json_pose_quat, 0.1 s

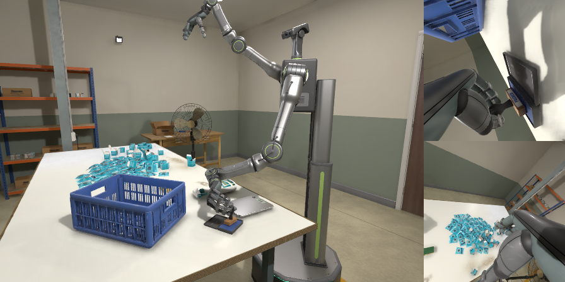R 709 29 1734, 0 0 -100, 100 0 0, 114, tips 18 -13 147, 25 124 148, 5 125 149, -15 125 145, -33 123 122. L 351 654 836, -84 46 -29, -49 -87 1, 20, tips 16 -30 148, 26 -68 149, 4 -68 150, -15 -60 145, -32 -63 130. Camera 176 1616 1310, 25 -95 -17, -97 -25 0
{"right": {"position": [0.709, 0.029, 1.734], "rotation": [0.000, -0.707, -0.707, 0.001], "gripper": 0.114, "thumb": [0.018, -0.013, 0.147], "index": [0.025, 0.124, 0.148], "middle": [0.005, 0.125, 0.149], "ring": [-0.015, 0.125, 0.145], "little": [-0.033, 0.123, 0.122]}, "left": {"position": [0.351, 0.654, 0.836], "rotation": [0.148, -0.777, 0.203, 0.578], "gripper": 0.020, "thumb": [0.016, -0.030, 0.148], "index": [0.026, -0.068, 0.149], "middle": [0.004, -0.068, 0.150], "ring": [-0.015, -0.060, 0.145], "little": [-0.032, -0.063, 0.130]}}

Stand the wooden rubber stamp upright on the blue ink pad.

{"right": {"position": [0.709, 0.030, 1.734]}, "left": {"position": [0.350, 0.655, 0.836], "rotation": [0.149, -0.777, 0.202, 0.577], "gripper": 0.006, "thumb": [0.018, -0.037, 0.147], "index": [0.025, -0.064, 0.148], "middle": [0.004, -0.065, 0.149]}}
